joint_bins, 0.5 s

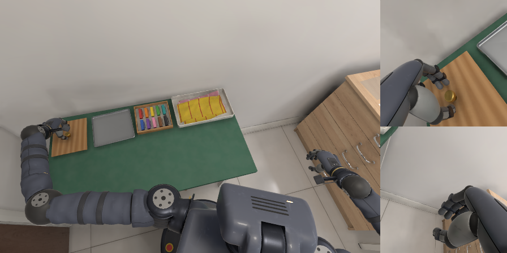R joints 86 91 -82 137 -115 54 -140, 442 -300 111, 17 4 -99, 95 25 17, 25, tips 15 27 125, 21 67 125, 4 67 125, -12 67 121, -28 69 109. L joints 72 113 -89 67 116 -43 -22, 251 817 49, 0 0 -100, -85 -53 0, 37, tips 15 -21 124, 24 -73 126, 7 -73 125, -10 -40 66, -21 -39 59. Torso joints 529. Base. Camera 20 145 924, 46 11 -88, 30 -95 3

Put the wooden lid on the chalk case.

128 128 128 128 128 128 128 66 128 128 128 128 128 128 128 128 128 128 128 128 128 128 128 131 126 120 127 131 133 125 91 128 126 128 128 129 128 127 129 128 128 128 128 128 128 128 128 128 128 128
